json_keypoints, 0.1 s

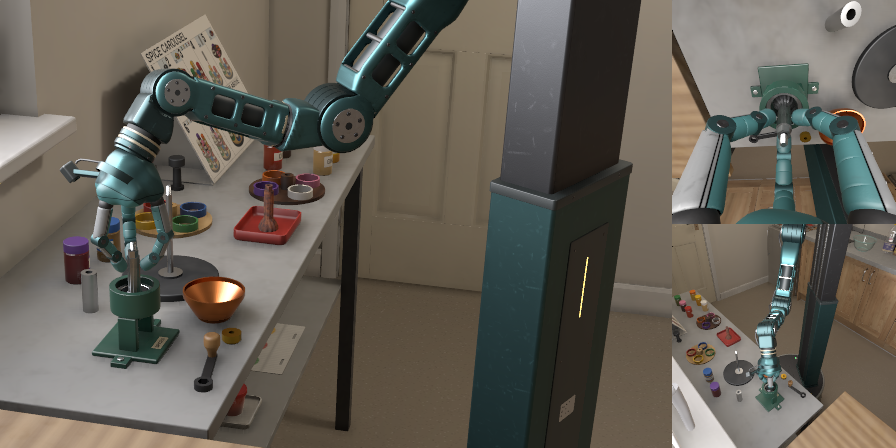R 282 490 139, -1 0 -100, -8 -100 0, 22, tips 0 -20 152, 17 10 152, -17 10 152. Base. Camera -842 1385 774, 60 -71 -38, -76 -65 4
{"arm": {"points": [283.6, 489.2, 258.8, 283.6, 510.8, 138.9, 280.5, 468.6, 138.7], "thumb": [0.0, -19.7, 151.9], "index": [16.6, 9.6, 151.5], "middle": [-16.9, 9.7, 152.0]}, "base": [0.0, 0.0, 0.000]}

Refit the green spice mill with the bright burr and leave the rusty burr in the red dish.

{"arm": {"points": [278.6, 473.3, 286.2, 284.0, 519.4, 169.6, 278.6, 446.7, 163.6], "thumb": [0.0, -37.0, 152.4], "index": [31.9, 18.8, 152.0], "middle": [-32.2, 18.4, 152.5]}}
